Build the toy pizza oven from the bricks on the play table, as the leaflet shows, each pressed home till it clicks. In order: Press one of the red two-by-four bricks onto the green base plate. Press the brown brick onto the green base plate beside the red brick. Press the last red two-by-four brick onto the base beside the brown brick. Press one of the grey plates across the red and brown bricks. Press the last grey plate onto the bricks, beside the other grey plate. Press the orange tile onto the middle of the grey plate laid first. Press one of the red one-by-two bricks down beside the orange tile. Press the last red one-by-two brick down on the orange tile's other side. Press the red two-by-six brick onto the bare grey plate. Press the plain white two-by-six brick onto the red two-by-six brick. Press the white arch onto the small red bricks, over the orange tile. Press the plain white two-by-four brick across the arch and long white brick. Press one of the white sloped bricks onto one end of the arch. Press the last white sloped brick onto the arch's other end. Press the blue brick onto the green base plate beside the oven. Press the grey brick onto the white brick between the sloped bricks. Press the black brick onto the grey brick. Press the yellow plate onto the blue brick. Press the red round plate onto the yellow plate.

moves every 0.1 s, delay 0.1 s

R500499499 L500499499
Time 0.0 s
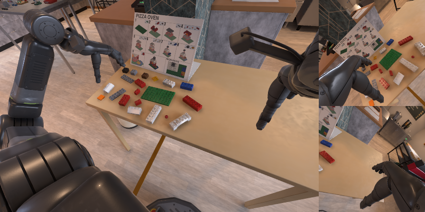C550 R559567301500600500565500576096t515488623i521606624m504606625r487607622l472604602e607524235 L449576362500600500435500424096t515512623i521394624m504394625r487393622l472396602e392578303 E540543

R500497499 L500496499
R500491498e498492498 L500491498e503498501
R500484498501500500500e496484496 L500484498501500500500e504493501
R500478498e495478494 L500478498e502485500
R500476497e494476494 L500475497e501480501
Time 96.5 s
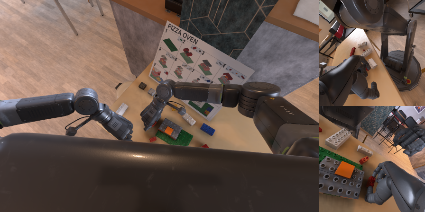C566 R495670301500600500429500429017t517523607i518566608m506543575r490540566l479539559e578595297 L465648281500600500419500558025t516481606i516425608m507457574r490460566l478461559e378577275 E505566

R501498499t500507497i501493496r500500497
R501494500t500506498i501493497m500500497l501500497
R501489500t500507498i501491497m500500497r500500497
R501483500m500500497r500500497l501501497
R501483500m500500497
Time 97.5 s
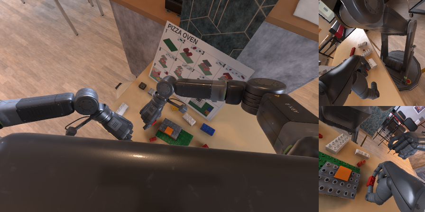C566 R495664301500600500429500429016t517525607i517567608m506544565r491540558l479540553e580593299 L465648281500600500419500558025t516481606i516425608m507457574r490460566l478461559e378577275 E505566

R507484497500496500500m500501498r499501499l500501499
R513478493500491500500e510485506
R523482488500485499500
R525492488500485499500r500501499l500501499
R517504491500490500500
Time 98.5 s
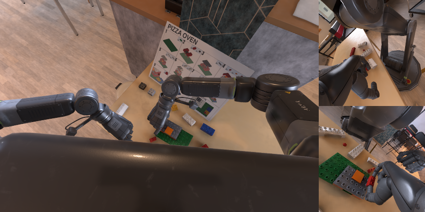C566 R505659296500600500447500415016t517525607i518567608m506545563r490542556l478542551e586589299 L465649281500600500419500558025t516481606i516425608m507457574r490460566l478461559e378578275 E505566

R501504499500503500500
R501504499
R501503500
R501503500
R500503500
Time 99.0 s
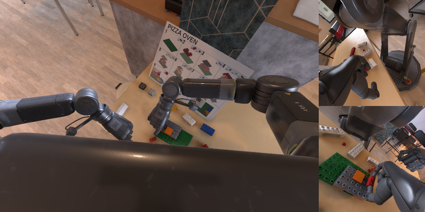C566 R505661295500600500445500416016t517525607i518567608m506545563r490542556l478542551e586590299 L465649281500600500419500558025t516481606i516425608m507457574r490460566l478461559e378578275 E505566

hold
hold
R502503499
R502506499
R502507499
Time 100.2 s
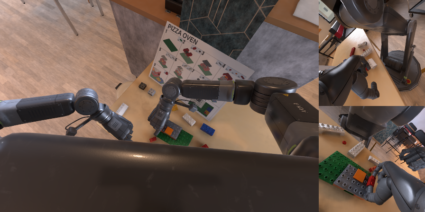C566 R505663295500600500445500416016t517525607i518567607m506545563r490542556l478542551e585591298 L465649281500600500419500558025t516481606i516425608m507457574r490460566l478461559e378578275 E505566

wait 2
R501499500t500503499i500495499 L501499500t500499500i500502499l501500500
Rt500500499i500499500 L502498500t500496500i501504499m500500497r500499498l501500498
R501499500t500499500i500501500 L503497500500501500500t500499500i500501500m499500500r500499500l501500500
R501498500t500498500i500502500 L504496500500502500500t500497499i500503499m500500498r500500499l500500499
R501493500t500497500i500502500 L505495500500503500500t500501500i500499501m500500502r500500501l500500501
R502488499t500497500i500503500 L507494500500503500500
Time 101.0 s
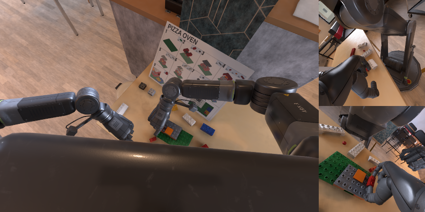C566 R505662295500600500445500416019t517523607i518569608m506545563r490542556l478542551e586590298 L466647282500600500420500561021t516478606i517428607m506457573r490460565l479461558e379578276 E505566

R506482497500501500500m500500501 L512496500500505500500
R512479493500503500500m500499505r500498503l500499501 L518499500500508500500
R526481485500507500500i499501500m500498507r500498506l501498505e534487491 L525504500500512500500
R540486478500510500500t500501500m500499507r500499505l500498504e548486480 L532508500500516501500e534526530
R549492473500511500500m500500506r500500503l501498504e555487469 L540515500501520501500
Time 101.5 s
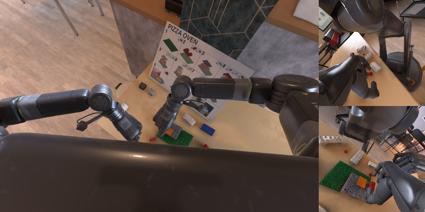C566 R513653290501600501439501421022t517521607i517572608m506543569r490540560l479540554e595586297 L475648281500600500430501572023t516480606i517427608m506457575r490460566l479461559e386585282 E505566

R552497471500512500500r500500502l501498503e555487461 L544521500501522500500
R552501470499512500500r500500502 L542525500500521500500
R552504469499512500500m500500501r500500502l500500502 L535527500500518500500
R551507470500512500500r500500502 L522524500500512500500
R549510471500512500500r500500502 L511519500500506500500
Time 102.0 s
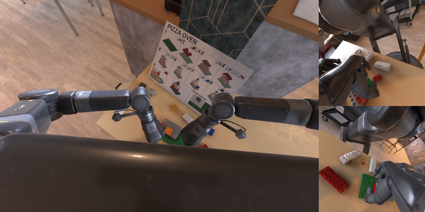C566 R543654273500600501422501438021t517522607i517572608m506543574r490540564l479538558e626576268 L495661281499600500462500592023t516480606i517427608m506457575r490460566l479461559e414601297 E505566

R544514474500511500500r500500502l500501501 L503511500
R537517479500509500500
R525519486499506500500
R512518493l500500501
R504511498500501499500
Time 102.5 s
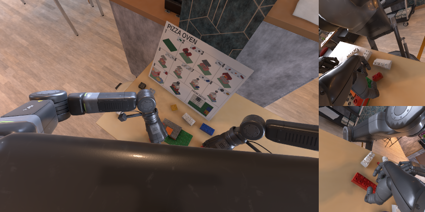C566 R559662264500600500414500449021t517522607i517572608m506543574r490540566l478539559e634569252 L496664282499600500463500593023t516480606i517427608m506457575r490460566l479461559e416602298 E505566

hold
R499500501500500500500
hold
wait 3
R498499501
L498500501
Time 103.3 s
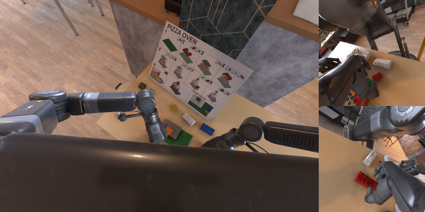C566 R560664263500600500414500449021t517522607i517572608m506543574r490540566l478539560e634570251 L496664282499600500463500593023t516480606i517427608m506457575r490460566l479461559e416602297 E505566

hold
R498499500
hold
R499499500
L499502500t501495500i501505500
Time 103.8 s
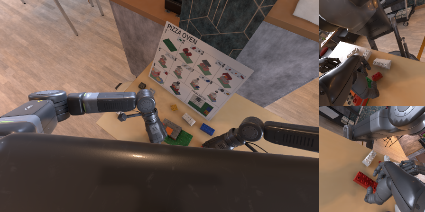C566 R559664263500600500414500449021t517522607i517572608m506543574r490540566l478539560e634570252 L496664282499600500463500593023t516480606i517427608m506457575r490460566l479461559e416602297 E505566

L499506500500499499500
L499509499i500505500
L499509500t500498500i500505500
L499508500t500498500i500505500
L499507500i501505500
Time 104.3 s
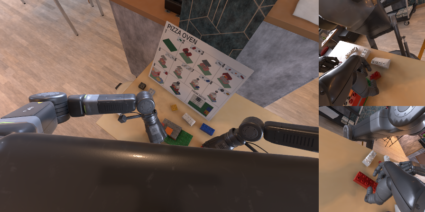C566 R559664263500600500414500449021t517522607i517572608m506543574r490540566l478539560e634570252 L496668282500600500462500593015t517475606i517433608m506457575r490460566l479461559e416603296 E505566

L499505500t501497500i501505500
Lt501497500i501505500
Lt500496500i500505500
Lt500496500i500505500
Lt500496500i501505500
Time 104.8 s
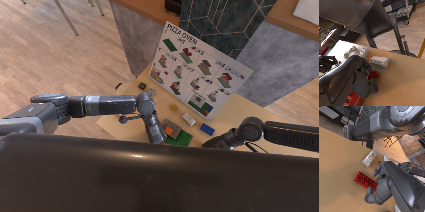C566 R559664263500600500414500449021t517522607i517572608m506543574r490540566l478539560e634570252 L496670282500600500462500593006t518470607i518441608m506457575r490460566l479461559e416604295 E505566

Lt500500499i500502498
L500498501t500497498i501504497m500500498r500500498l500500499
L499494501t501494496i501507495m500500497r500500497l500500497
L499488500t501493497m500500497
L499483500t500493497i501509496m500500497r500500497
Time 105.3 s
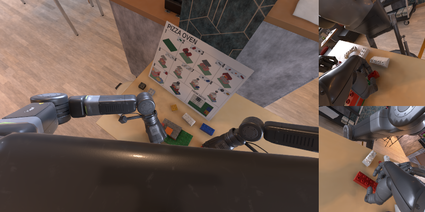C566 R559664263500600500414500449021t517522607i517572608m506543574r490540566l478539560e634570252 L496669282500600500462500593004t518468606i518442608m506457573r490460564l479461558e416603296 E505566

L499485501m500500497r500500497l501499498
L499492501i502510495m500500497l501499498
Lm500500497r500500497l501499498
Lm500500497l500500498
Lm500500497r500500497l500500498
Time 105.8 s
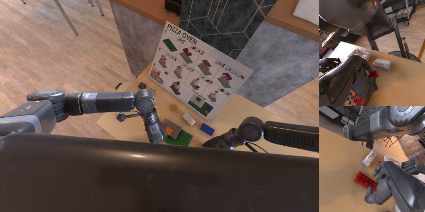C566 R559664263500600500414500449021t517522607i517572608m506543574r490540566l478539560e634570252 L496664282500600500462500593004t518468607i518442609m506457568r491460560l479460554e415602297 E505566

L501494501500499500500
L505485501500497500500m500500497r499499498l500499498
L514478503499491500500
L526478504499484499500
L536483506499479499500m500499499r500499499l500499499
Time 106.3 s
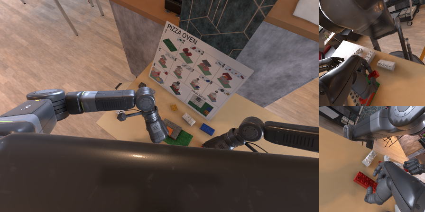C566 R559664263500600500414500449021t517522607i517572608m506543574r490540566l478539560e634570252 L500657282500600499453501589004t518468607i518442609m507456564r490459557l479459551e417602298 E505566

L541489506499476499500
L540497507499475500500
L536505506500477499500
L526511504500483499500
L513515502500491499500
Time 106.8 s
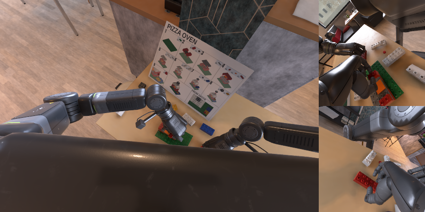C566 R559664263500600500414500449021t517522607i517572608m506543574r490540566l478539560e634570252 L521655285501600498421502562004t518468607i518442609m507456563r490458556l478458551e427608296 E505566

L504513501
hold
L499501500
hold
hold
L499501501500498500500
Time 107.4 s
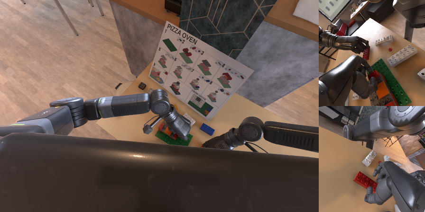C566 R559664263500600500414500449021t517522607i517572608m506543574r490540566l478539560e634570252 L523660285502600499419502558004t518468607i518442609m507456563r490458556l478458551e428609294 E505566

L500502501500497500500
L500503501
L499503500
L499503500
L499503500
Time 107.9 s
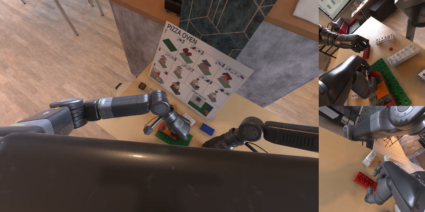C566 R559664263500600500414500449021t517522607i517572608m506543574r490540566l478539560e634570252 L523661285502600499417502556004t518468607i518442609m507456563r490458556l478458551e427610293 E505566

hold
hold
L498501501
L498500501
hold
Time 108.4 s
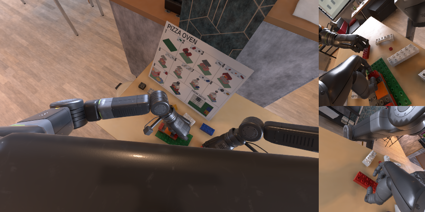C566 R559664263500600500414500449021t517522607i517572608m506543574r490540566l478539560e634570252 L523661285502600499417502556004t518468607i518442609m507456563r490458556l478458551e427610293 E505566

L499502501
L498505501
L498507500500500501500
L497508500
L497508500
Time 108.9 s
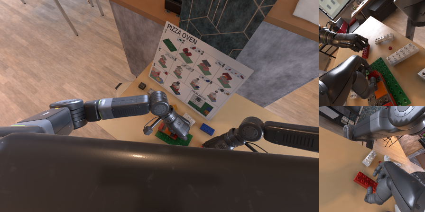C566 R559664263500600500414500449021t517522607i517572608m506543574r490540566l478539560e634570252 L523662286502600499417502556004t518468606i518441608m507456563r490458556l478458551e427610293 E505566

hold
hold
L498501500
L499499501500500500500
L499498501
hold
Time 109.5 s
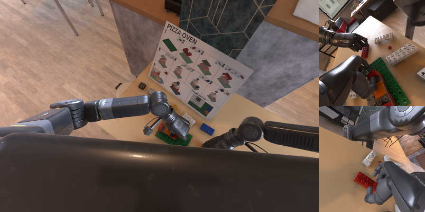C566 R559664263500600500414500449021t517522607i517572608m506543574r490540566l478539560e634570252 L523663286501600499417502556004t518468607i518441609m507456563r490458556l478458551e427610293 E505566

hold
L500499500
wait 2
R499500500i500499500
R498504500500501500500t500505500i500495500
R496508499500502500500
R497509499i500495500
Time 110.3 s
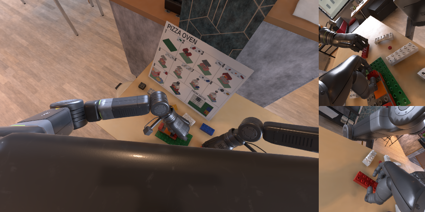C566 R559665263500600500413500450018t517524607i517569608m506543574r490540566l478539560e634571252 L523663286501600499417502556004t518468607i518442609m507456563r490458556l478458551e427610293 E505566

R498508500i500495500
Rt500501500i500495500
Rt501502500i501495500
Rt500501500i500499500
Rt500501499i500498499r500500499l501500499
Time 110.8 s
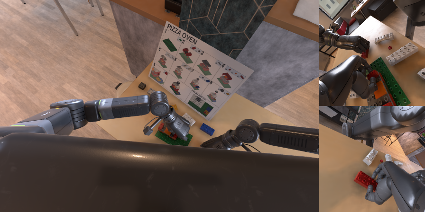C566 R558668263500600500413500451012t517527607i518564608m506543574r490540566l478539560e633573253 L523663286501600499417502556004t518468607i518442609m507456563r490458556l478458551e427610293 E505566

Rt500503498i500496498m500500497r500500497l501500497
Rt501504498i501495498
Rm500500497r500500497l501500497
Rt500501500i500499500m500500503r500500502l500500502
R500496500t500501500m500500501r500500501l500500501
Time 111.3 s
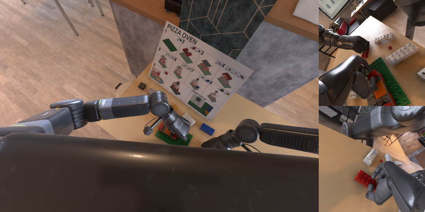C566 R558668263500600500413500451008t518529606i518562607m506543571r490540563l479539557e633573253 L523663286501600499417502556004t518468607i518442609m507456563r490458556l478458551e427610293 E505566

R500491500i500498499m500501499r500501500l500501500
R499485501m500500497r500501498
R499482501t500502499i501497499m500500497r500500497l500501498
R499487500
R499495500499500500500
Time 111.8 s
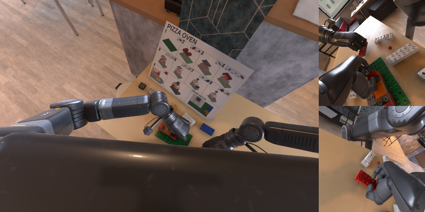C566 R558661263500600500413500451008t518530607i518562608m507543569r490540562l479540556e635570251 L523663286502600499417502556004t518468607i518442609m507456563r490458556l478458551e427610293 E505566

hold
hold
Lt499495498i501508496r500499500
R499498501 Lt500498499i501503499
R498497501 Lt500501500i500499500r500501500
R497496501 L499497500t500502500r500501500
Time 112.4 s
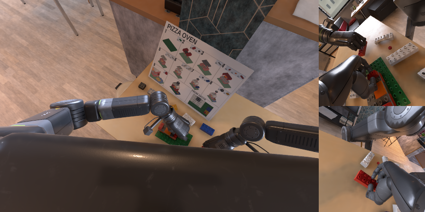C566 R558661263500600500413500451008t518530607i518562608m507543569r490540561l479540556e634570251 L523663286502600499417502556005t518468607i518441609m507456563r490458556l478458551e427610293 E505566

R497496502500499500500 L499493500t500503500i500498500
R497494503e500497505 L498488501t500503500i500498500
R496493503500499500500 L495482503500497500500t499505499i499493499m500500502r500500501l500501501
R495492504500498500500 L491476506500492500500t499509501i499488499m500501506r500501504
R492492506500497500500m500501499r499501499l500500499 L483476511500485500500t499507501i499490499m500502507l501502505
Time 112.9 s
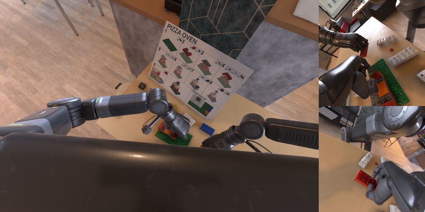C566 R556658265500600500414500449008t518530607i518562608m507543569r490540561l479540556e634569253 L521655287502600499414502551015t517475607i517433608m507456565r490459557l478459551e424608294 E505566

R489490509500497500500 L475478516500478500500t499504500m500501507r500501507l500501503
R485489512500495500500 L470482519500474501500m500500505l501502506
R482488514500494500500 L470486519500473501500m500499504
R478488518500492500500i500496498m500500499 L470488519500472500500r500500502l501501504
R475488522500491500500r500501499l501500499 L470490520500472500500r500500502
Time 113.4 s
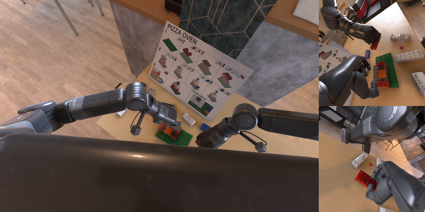C566 R549652272499600500420500441008t518530607i518562608m506544568r490541560l478540555e630572263 L507646296501600500400501507022t516479607i517428608m506457574r490460565l479461558e406604286 E505566

R471489524501490500500t500502499 L470492520500473501500
R468490527501489500500t500501499 L470494520500473501500
R466491529500488500500i501497499 L470496519500472501500
R464493531500487500500m500500501e462507545 L470498519500473500500
R461496532501486500500r500500501l500500501 L472502518500475500500
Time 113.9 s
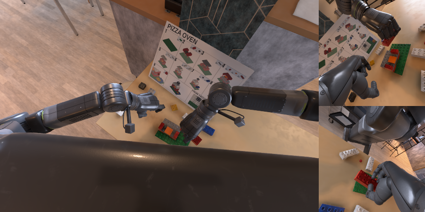C566 R534648285499600500432500427008t518530607i518562608m507544567r490542560l479540554e620577279 L493643306500600500408500462022t516479607i517428608m506456574r490460566l479461559e396602277 E505566

R462500532501486500500 L476506516500478501500
R469508526500489500500 L484511510500484501500
R479516518500493500500 L492513505500492501500
R490520509501496501500 L497509502500497500500
R498518502 L500503501501499500500
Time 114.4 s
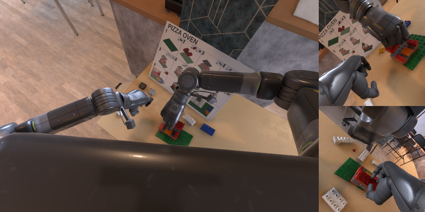C566 R518652298499600500448500415008t518530607i518562608m506544568r490542561l478540555e599582297 L484648312500600499423500437022t516479607i517428608m506456574r490460566l479461559e392601268 E505566

R501511499
hold
R501500500
hold
Ri500496498r500500499
Rm500500499l500500499
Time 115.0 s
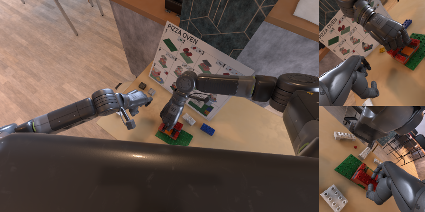C566 R518656298499600501448500414008t518530607i518562608m507544568r490542561l478540555e596585296 L483648312500600500423500436022t516479607i517428608m506456574r490460566l479461559e392601267 E505566

L501499499
R502499499 L502499499
Rl501500500
Rm500500501
Rr500500501
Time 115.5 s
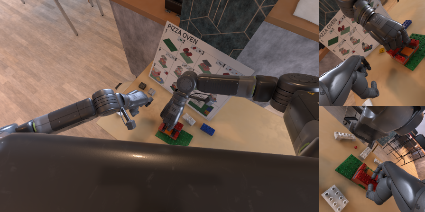C566 R518656298499600501448500414008t518530607i518562608m507544568r490542560l479540554e597584296 L484648312500600500423500436022t516479607i517428608m506456574r490460566l479461559e392602267 E505566

hold
R500501499499500499500
R499502497
R499502495499499500500
R499502496499499500500
R500502498
R500502499
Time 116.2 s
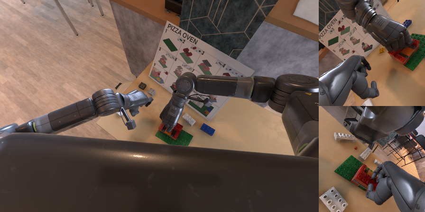C566 R518657297499600500449499414008t518530607i518562608m507544568r490542560l479540554e596585296 L484648312500600500423500436022t516479607i517428608m506456574r490460566l479461559e392602267 E505566

R500503499
R500503499
R500502500
hold
hold
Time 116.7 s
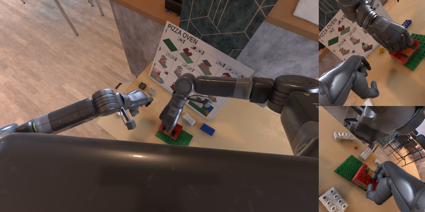C566 R517659297500600499449499414008t518530607i518562608m507544568r490542560l479540554e595586296 L484648312500600500423500436022t516479607i517428608m506456574r490460566l479461559e392602267 E505566

R501501500t499502499
Ri501496498m500500499r500500499
R501504499t499503499i501495498m500500498r500500498l500500499
R502509498499500499500r500501498l500501498
R503513498m500500498r500501498
R503516497499500499500t500503499i501495499
R504519496500500498500e497505498
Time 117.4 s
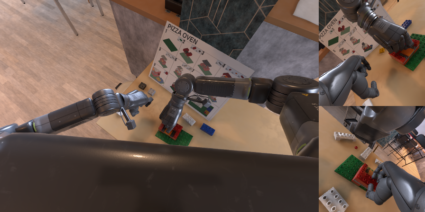C566 R518659297500600499449499414008t518530606i518562607m507544566r490542558l478541553e595587296 L484648312500600500423500436022t516479607i517428608m506456574r490460566l479461559e392602268 E505566

R504520495502500497500e497504499
R504519495501500499500
R505519496495500502500
hold
R504518495500500499500
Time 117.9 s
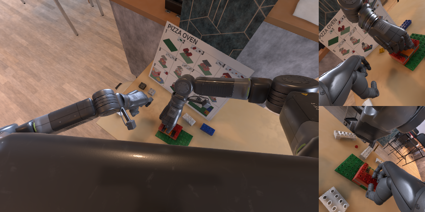C566 R518661297500600498448498414008t518531604i518563605m507544565r490542558l478541552e595587297 L484649312500600500423500436022t516479607i517428608m506456574r490460566l479461559e392602268 E505566

R503515495502499498500
R502510496
R502505497500500500500
R501501498
R501500499
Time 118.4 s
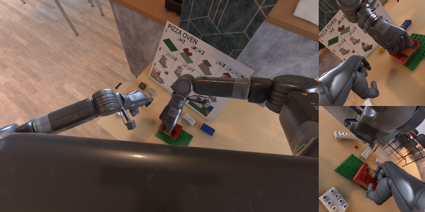C566 R518660297500600499449499414008t518531606i518563607m507544565r490542558l478541552e595586296 L484648312500600500423500436022t516479607i517428608m506456574r490460566l479461559e392602267 E505566

R501500499
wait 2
R501500499t500502499i500498499
R501498499t500500499i500499500
R501494500t500499500i500501500
R501488500t500498500i500502500
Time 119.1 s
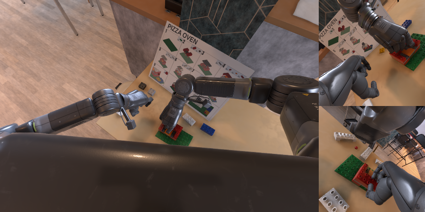C566 R518659296500600499449499414008t518530606i518562608m507544565r490542558l478541552e595586296 L484648312500600500423500436022t516479607i517428608m506456574r490460566l479461559e392602267 E505566

R504482499501503500500t500497500i500503499
R509477498500509500500t500497500i500505500m500499503r500499502l500499502
R517478497500517500500i499504500m500500506r500499505l500498503e532485487
R524481495500523500500m500500506r500500504l500499502e540484478
R529485494500527500500m500500505r500500504l500500502e544485469
